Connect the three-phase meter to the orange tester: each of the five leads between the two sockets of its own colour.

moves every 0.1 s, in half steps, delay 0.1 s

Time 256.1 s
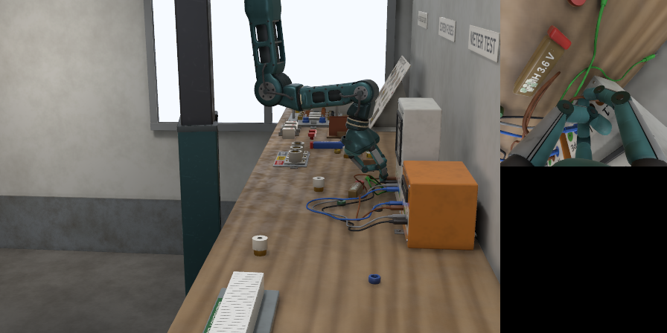C514 R589616688547588493587452487015t500529605i508505648m492505648e520558718

R526500495
R512498498t500500501
R503500499
R497500501
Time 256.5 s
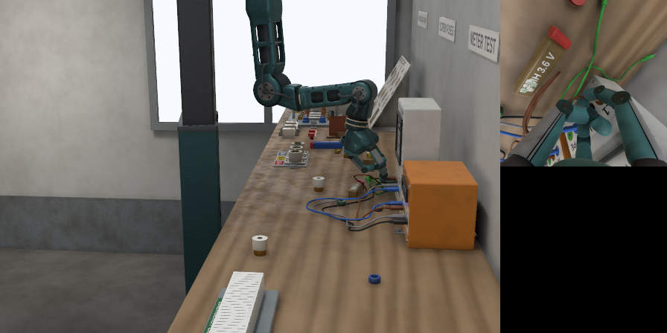C514 R589616688549587493586451488015t500529605i508505649m492505649e518558719

R497500501
R497500501t500500501
hold
Rt500500499
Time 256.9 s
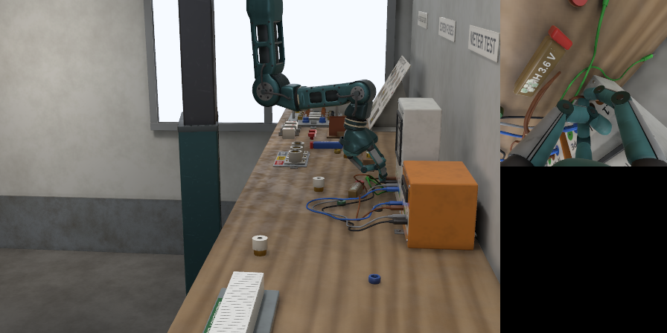C514 R589616688550586493586450488016t500529606i508505649m492505649e516558720

hold
hold
Ri510506499m490506499
Rt500500501
Ri510506498m490506498
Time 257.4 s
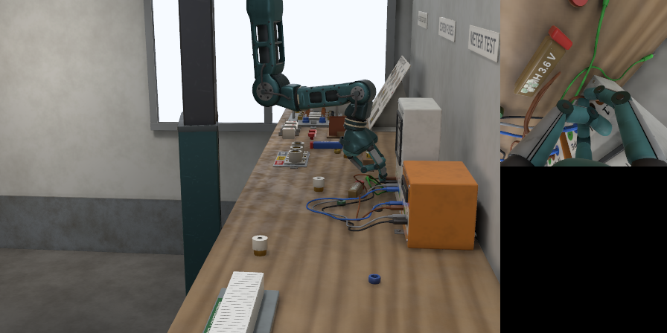C514 R589616688550586493586450488017t500529605i509505648m491505649e516558720

Rt500500501i510506501m490506501
Ri504502503m496502503
Ri500500504m500500504
Ri498499503m502499503
